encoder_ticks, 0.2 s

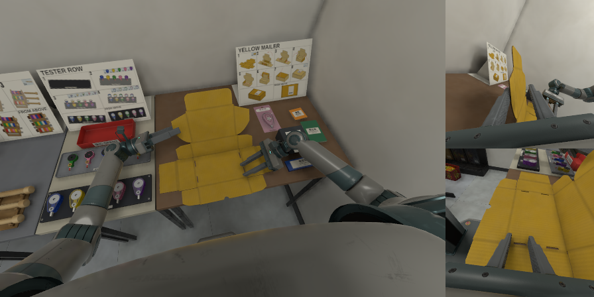R joints 6 41 -26 102 82 -69 -72, 443 -186 20, 1 72 -69, 100 -1 0, 40. L joints 20 20 -20 70 123 -68 -64, 626 80 155, 22 -97 9, -82 -13 55, 45. Torso joints 902. Base. Head -12 58. Camera 119 -14 762, 52 -11 -85, -21 -98 0
2112,2511,1753,3205,2983,1267,1229,40,2280,2278,1821,2843,3446,1277,1314,45,902,0,0,2048,1911,2708

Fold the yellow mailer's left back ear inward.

2111,2507,1745,3199,2964,1270,1231,40,2280,2300,1829,2843,3453,1266,1325,45,901,0,0,2048,1911,2708
